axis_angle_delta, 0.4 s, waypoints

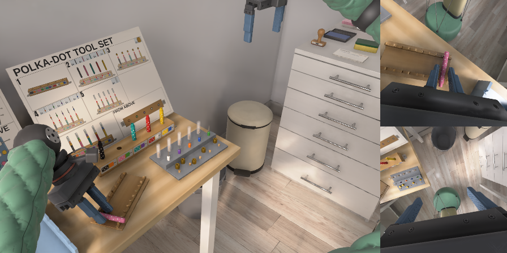R 636 -80 308, 0 0 -100, 0 -100 0, 110. L 599 468 27, -48 -32 -82, -56 83 0, 23. Camera 108 635 620, 61 -53 -59, -65 -76 1

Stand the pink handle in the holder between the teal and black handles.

right position: 0.0 0.0 0.0; rotation: 0.76 -0.65 -0.02 0.1
left position: 0.0 -0.1 -0.1; rotation: -0.10 0.08 -0.99 0.5; gripper: 0.0
